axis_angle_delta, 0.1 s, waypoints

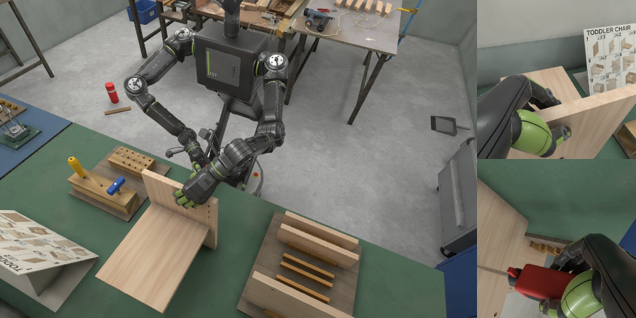R 525 137 933, 67 62 41, 7 49 -87, 36, tips 14 17 125, 21 68 125, 4 69 124, -14 70 122, -28 69 109. L 693 157 1088, 4 -61 -79, -100 2 -7, 11, tips 19 -34 124, 23 -60 125, 6 -60 125, -13 -59 121, -27 -58 110. Base. Camera 1030 462 1778, -60 -23 -77, -41 91 6

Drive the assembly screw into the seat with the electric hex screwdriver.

right position: 0.6 -0.1 0.2; rotation: 0.91 0.39 -0.13 1.8; gripper: 2.1; thumb: 1.5 4.2 -1.6; index: -0.1 -1.6 -0.4; middle: 0.1 -1.2 -0.4; ring: 0.0 -0.4 -0.1; little: -0.1 -0.3 0.0
left position: -0.1 0.0 -2.3; rotation: 0.15 0.77 0.62 2.3; gripper: 0.0; thumb: 0.4 -4.9 -3.1; index: -0.4 2.9 -1.5; middle: -0.1 1.5 -0.7; ring: 0.1 0.6 -0.3; little: 0.0 0.4 -0.1
base: 0.0 0.0 0.0
